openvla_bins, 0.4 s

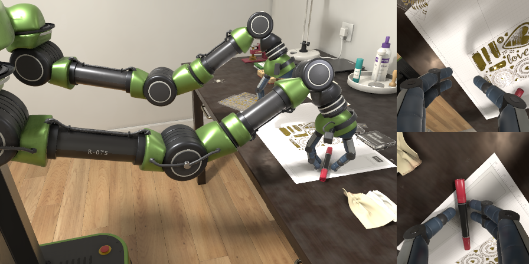R 324 79 808, 1 86 50, -90 -22 39, 24, tips 0 -21 145, 12 19 147, -12 20 146. L 232 -84 976, -4 91 42, 91 21 -36, 35, tips 0 27 145, 12 -25 146, -12 -25 146. Camera 1252, -4 -88 -48

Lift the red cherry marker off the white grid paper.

128 130 129 128 128 128 48 128 128 128 128 128 128 128 128 128 128 128 128 128 128 128 72 128 128 128 128 128 128 128 128 128
